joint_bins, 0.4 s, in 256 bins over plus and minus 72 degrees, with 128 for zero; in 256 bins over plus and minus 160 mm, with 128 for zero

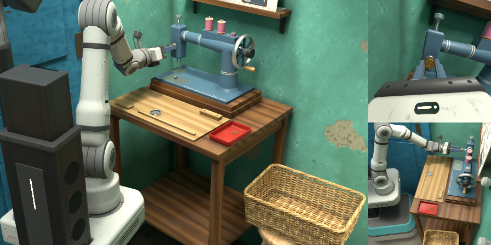R joints -15 14 122 -140 54 136, 677 39 170, 96 -30 0, -28 -91 30, 25. Torso joints 224. Base. Camera -974 -716 793, 82 34 -46, 39 -92 1

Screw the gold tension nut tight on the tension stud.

128 128 128 128 128 171 93 128 128 128 128
